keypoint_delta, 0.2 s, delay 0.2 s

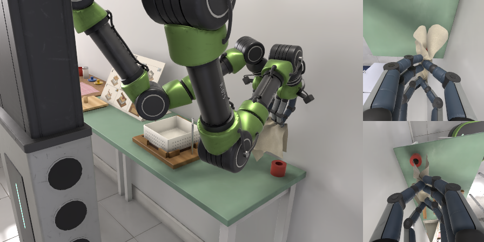R 330 417 1001, -10 99 12, -80 -1 -61, 0, tips 0 -5 146, 12 7 146, -12 4 148. L 289 418 1055, 9 99 -12, 79 0 61, 0, tips 0 7 146, 12 -9 146, -12 -5 147. Base. Camera 631, 0 39 92, 100 -1 0

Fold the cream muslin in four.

R497499503501501499501501499t500514493i500491496m500487494 L497500503501499499501499499t500486493i500508497m500513494 B499499500
